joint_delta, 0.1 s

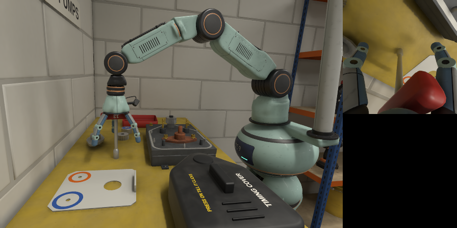R joints -7 48 67 -2 58 -93, 619 69 933, 0 -1 -100, -18 98 -1, 142, tips 0 -82 147, 70 41 147, -70 40 147. Torso joints 296. Base. Camera 555 743 1161, -19 -96 -21, -98 18 5

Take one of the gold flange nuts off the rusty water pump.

R500497500500504500496t500509500i493496500m507496500 B500500500
